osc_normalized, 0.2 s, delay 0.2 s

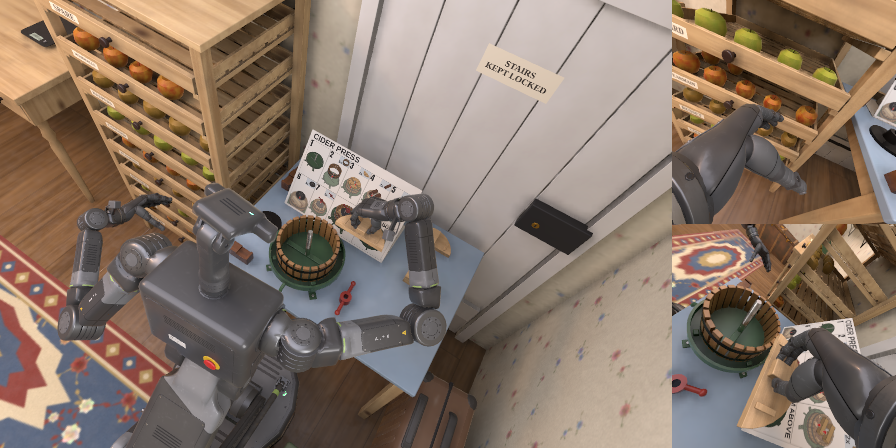R 475 -199 226, 3 4 -100, 8 100 4, 25, tips 15 26 124, 24 66 125, 6 66 125, -10 42 56, -22 42 51. L 282 436 23, 41 -71 -57, -86 -50 0, 96, tips 15 12 123, 21 -106 124, 4 -106 125, -13 -107 122, -28 -104 102. Base. Camera -195 -322 1225, 53 16 -83, 47 -87 13

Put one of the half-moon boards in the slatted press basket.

[-0.103, 0.260, -0.065, 0.000, 0.000, 0.000, 0.78, 0.000, 0.000, 0.000, 0.000, 0.000, 0.000, 0.000, 0.000, 0.000, 0.000, 0.000, 0.000, 0.000, 0.000, 0.000, 0.000, 0.002, -0.001, 0.000, 0.000, 0.000, -1.00, 0.000, 0.000, 0.000, 0.000, 0.000, 0.000, 0.000, 0.000, 0.000, 0.000, 0.000, 0.000, 0.000, 0.000, 0.000, 0.000, 0.000, 0.000]
